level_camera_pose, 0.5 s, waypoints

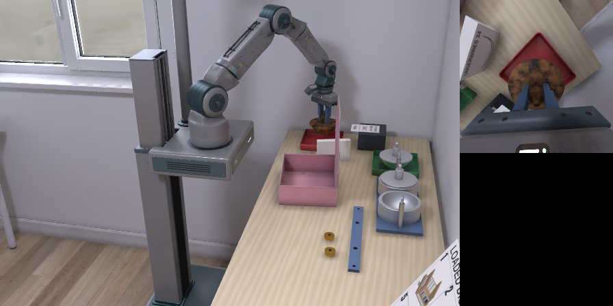R 359 844 2057, 1 100 0, -59 0 81, 27. Base. Camera 958, -2 43 90, 100 5 0
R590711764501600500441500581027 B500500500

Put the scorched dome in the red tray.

R590721764501600500441500581017
